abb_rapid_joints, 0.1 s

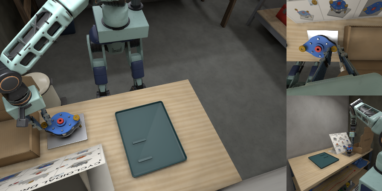R joints 18 54 -36 69 31 66 107, 519 -379 116, 0 0 -100, 30 -95 0, 24. Torso joints 364. Base. Camera 905 -142 806, -51 21 -83, 27 96 8
MoveAbsJ [18.5,53.6,-36.0,69.4,31.3,66.5,107.1], vmax, fine, tool0;
g_MoveTo 23.6;
Set_torso [364.1];
Set_base [0.0,0.0,0.0];

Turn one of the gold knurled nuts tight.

MoveAbsJ [15.8,55.0,-41.1,69.6,35.9,67.7,131.9], vmax, fine, tool0;
g_MoveTo 0.0;
